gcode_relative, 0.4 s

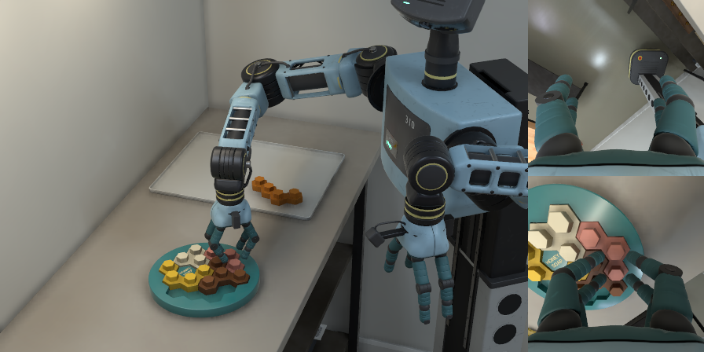R 442 -139 56, 0 0 -100, -100 1 0, 28, tips 19 -22 131, 19 22 131, -19 22 131, -19 -22 131. L 280 402 318, 0 0 -100, 0 -100 0, 112, tips 19 66 131, 19 -66 131, -19 -66 131, -19 66 131. Base. Camera 819 1384 1174, -24 -82 -51, -96 29 -1

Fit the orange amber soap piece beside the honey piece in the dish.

T1 G91 G1 X-41.0 Y-59.2 Z20.4 A0.0 B0.0 C4.3 S29.0
T1 M100 (index) 0.0 0.9 0.4
T1 M100 (middle) 0.0 1.3 0.0
T2 G91 G1 X0.0 Y0.3 Z-0.1
